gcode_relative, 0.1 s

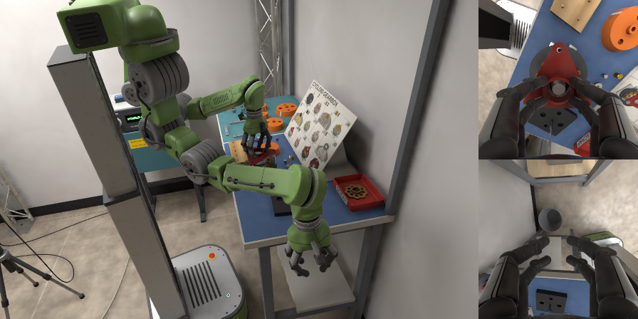R 286 -576 131, 10 -2 -99, -97 24 -10, 25, tips 18 -20 146, 18 21 147, -18 21 147, -18 -20 147. L 393 -47 135, 0 0 -100, 96 28 0, 32, tips 19 24 146, 18 -24 146, -18 -25 146, -18 25 146. Base. Camera 9 -951 759, 27 79 -56, 92 -38 -11

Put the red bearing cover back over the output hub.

T2 G91 G1 X-0.1 Y-0.2 Z-2.5 A0.0 B0.0 C0.0 S17.5
